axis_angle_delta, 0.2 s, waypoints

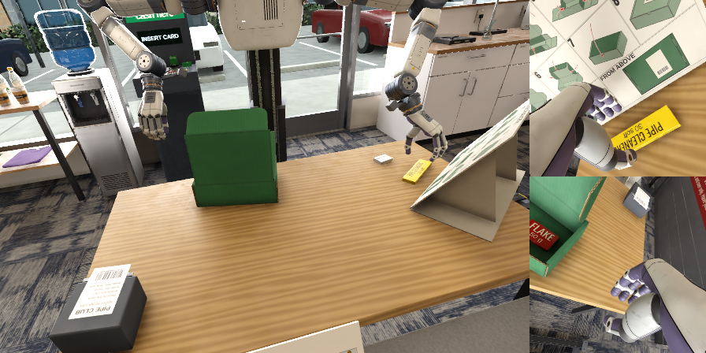R 324 -349 175, -9 0 -100, 100 0 -9, 29, tips 15 25 124, 21 69 125, 4 69 126, -12 69 121, -27 71 109. L 393 493 74, -1 0 -100, -68 -73 1, 59, tips 15 -10 125, 21 -84 126, 4 -85 125, -12 -85 122, -28 -87 109. Base. Camera 1212 26 528, -85 -4 -53, -1 100 -7

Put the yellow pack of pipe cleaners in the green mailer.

right position: 0.0 0.0 0.0; rotation: 0.03 -0.99 -0.12 0.8; gripper: 2.9; thumb: 0.0 0.0 0.1; index: 0.0 0.0 0.0; ring: 0.0 0.1 0.0; little: 0.0 0.0 0.0
left position: 0.0 0.0 -1.7; rotation: 0.80 -0.32 -0.50 0.3; gripper: 6.0; thumb: 0.0 -0.1 0.0; index: 0.0 0.0 0.0; middle: 0.0 0.0 0.0; ring: 0.0 0.0 0.0; little: 0.0 0.1 0.0
base: 0.0 -0.1 0.0
